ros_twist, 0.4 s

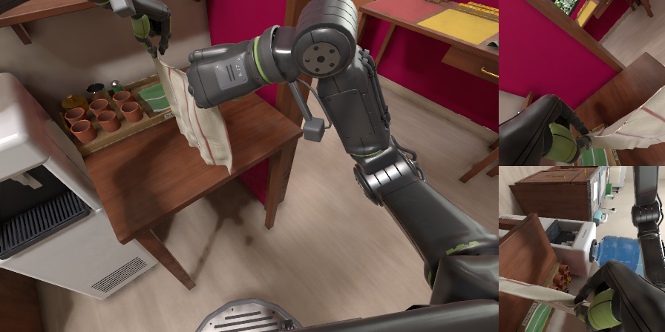R 459 13 284, 75 24 -61, -31 95 -1, 0, tips 11 39 123, 18 49 123, 6 45 63, -10 43 56, -22 41 51. L 632 116 287, 23 13 -96, -64 77 -5, 0, tips 15 -40 124, 17 -54 125, 6 -45 63, -10 -43 56, -22 -42 51. Base. Head -8 52. Camera 98 -10 534, 61 -9 -79, -14 -99 0

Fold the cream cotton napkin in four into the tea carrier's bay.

right_twist: {linear: {x: 0.000, y: 0.000, z: 0.000}, angular: {x: 0.00, y: 0.00, z: 0.00}}
right_gripper: {position: 0.000}
right_thumb: {thumb_x: 0.000, thumb_y: 0.000, thumb_z: 0.000}
right_index: {index_x: 0.000, index_y: 0.000, index_z: 0.000}
right_middle: {middle_x: 0.000, middle_y: 0.000, middle_z: 0.000}
right_ring: {ring_x: 0.000, ring_y: 0.000, ring_z: 0.000}
right_little: {little_x: 0.000, little_y: 0.000, little_z: 0.000}
left_twist: {linear: {x: 0.000, y: -0.003, z: 0.001}, angular: {x: 0.00, y: 0.00, z: 0.00}}
left_gripper: {position: 0.000}
left_thumb: {thumb_x: 0.000, thumb_y: 0.000, thumb_z: 0.000}
left_index: {index_x: 0.000, index_y: 0.000, index_z: 0.000}
left_middle: {middle_x: 0.000, middle_y: 0.000, middle_z: 0.000}
left_ring: {ring_x: 0.000, ring_y: 0.000, ring_z: 0.000}
left_little: {little_x: 0.000, little_y: 0.000, little_z: 0.000}
cmd_vel: {linear: {x: 0.000, y: 0.000}, angular: {z: 0.000}}
head: {pan: 0.00, tilt: 0.00}
